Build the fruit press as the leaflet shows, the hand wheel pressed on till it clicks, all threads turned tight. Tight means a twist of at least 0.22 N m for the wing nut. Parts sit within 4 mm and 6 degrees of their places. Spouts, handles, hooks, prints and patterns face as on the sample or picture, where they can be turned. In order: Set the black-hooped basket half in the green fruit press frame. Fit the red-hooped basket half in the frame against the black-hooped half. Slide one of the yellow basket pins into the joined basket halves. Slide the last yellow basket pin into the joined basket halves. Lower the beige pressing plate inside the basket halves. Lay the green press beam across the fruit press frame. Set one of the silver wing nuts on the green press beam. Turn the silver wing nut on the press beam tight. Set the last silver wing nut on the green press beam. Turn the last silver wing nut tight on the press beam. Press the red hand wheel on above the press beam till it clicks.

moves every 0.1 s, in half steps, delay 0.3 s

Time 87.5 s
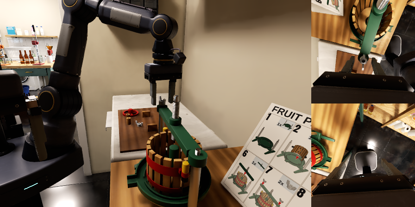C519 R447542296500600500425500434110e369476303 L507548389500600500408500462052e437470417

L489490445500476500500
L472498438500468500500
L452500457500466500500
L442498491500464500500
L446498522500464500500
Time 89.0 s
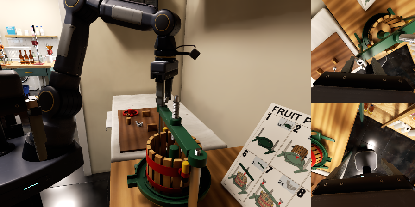C519 R447542296500600500425500434110e369476303 L510546384499600500458500409052e440471415

L452498526498464501500
L473498554500464500500
L507498564500464500500
L541498556500466500500
L563500529500464500500
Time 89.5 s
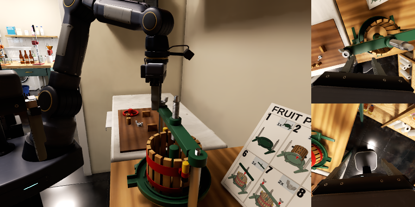C519 R447542296500600500425500434110e369476303 L501546378500600500494500400052e434470418

L570500492500464500500
L554500465502466499500
L524500444502468499500
L488498444499466498500
L457498459499464498500
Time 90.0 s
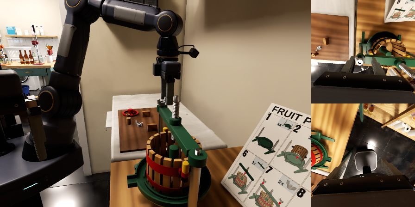C519 R447542296500600500425500434110e369476303 L514546385499600500527500404052e445472414

L445496496499464498500
L446498531500464500500
L470498557500464500500
L501500569501466502500
L534500559501466502500
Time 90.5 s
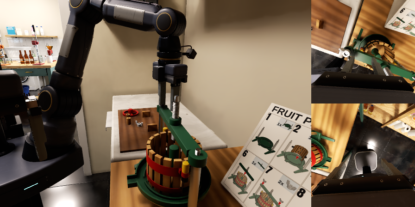C519 R447542296500600500425500434110e369476303 L508547377501600500557500418052e440471416

L561498537500464500500
L564498504500464500500
L552500470500466500500
L523500451501466497500
L487498446501466497500
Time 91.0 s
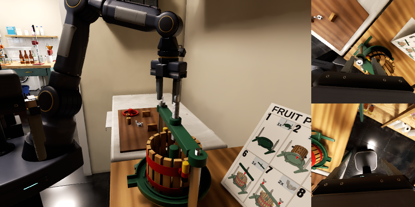C519 R447542296500600500425500434110e369476303 L515547390500600500581500441052e444472414

L456496466499466498500
L437498493500466500500
L441498529500464500500
L459498558498464501500
L492498571498464501500
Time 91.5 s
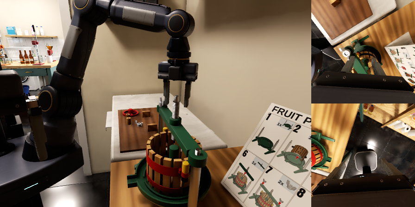C519 R447542296500600500425500434110e369476303 L517547380500600500594500467052e446472412

L526500567500466500500
L519500529502476499500
L476500474502490499500
L458504456500498500500
L474514475
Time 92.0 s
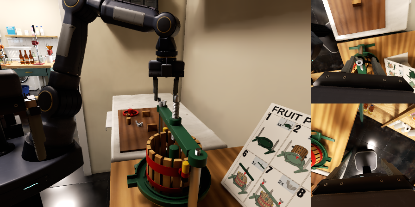C519 R447542296500600500425500434110e369476303 L511547393500600499600500500052e438471416

L495516494
L498508501
hold
hold
L497498499500500500460
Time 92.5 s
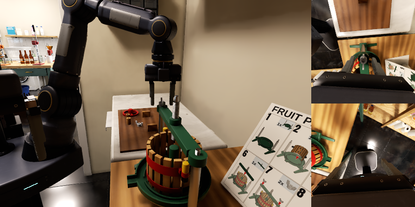C519 R447542296500600500425500434110e369476303 L507550388500600500600500505052e437471417

L497498499500500500460
L497498499500500500460
hold
L498498501500500500460
hold
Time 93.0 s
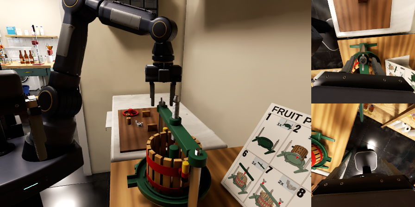C519 R447542296500600500425500434110e369476303 L507550388500600500600500505048e437471417

hold
L498498501500524500500
L498498501500562500500
L498498501499588498500
L498498501499596498500
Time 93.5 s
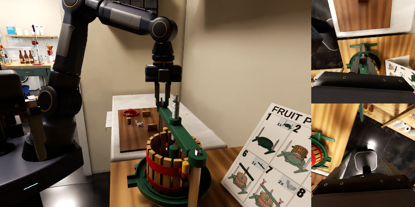C519 R447542296500600500425500434110e369476303 L507550388500600500600500505020e437471417

L498498501500594500500
L498498501499596498500
L498498501499594498500
L498498501499596498500
L498498501499584498500
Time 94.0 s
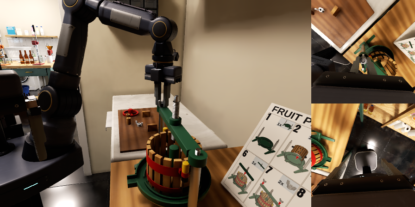C519 R447542296500600500425500434110e369476303 L507550388500600500571500429020e437471417

L498498501499564498500
L498498501499546498500
L498498501500532500500
L498498501500518500500
hold
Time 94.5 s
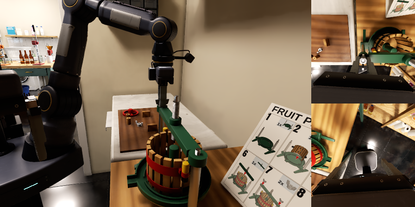C519 R447542296500600500425500434110e369476303 L507550388500600500509500400020e437471417

hold
L497498499499504498520
hold
hold
hold
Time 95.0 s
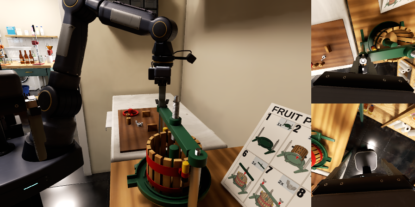C519 R447542296500600500425500434110e369476303 L507550388500600500495500400020e437471417

hold
hold
L496494502
L496482502
L496466502
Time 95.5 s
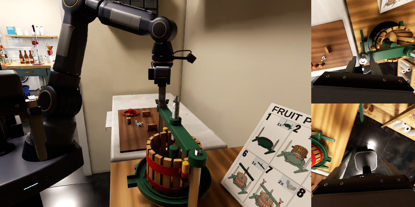C519 R447542296500600500425500434110e369476303 L507550388500600500493500400040e437471417

L495442507
L488430521500502500500
L476450554500506500500
L465482587502512499500
L460512600502514499500
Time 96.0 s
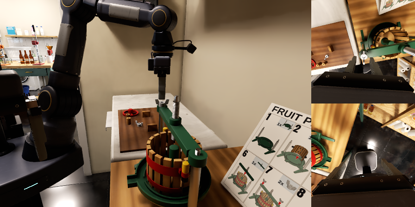C519 R447542296500600500425500434110e369476303 L506539390500600499493499400040e433470419

L462534595501516502508
L463546592501518502500
L463552592500518500500e470498497
L465554591500516500500
L464556589502516499500
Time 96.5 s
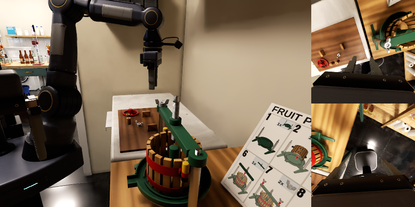C519 R447542296500600500425500434110e369476303 L498542413500600500481500402040e423470423

L465560587502518499500
L466562586502518499500
L467564583500516500500
L469568578500516500500
L471574572502518499500
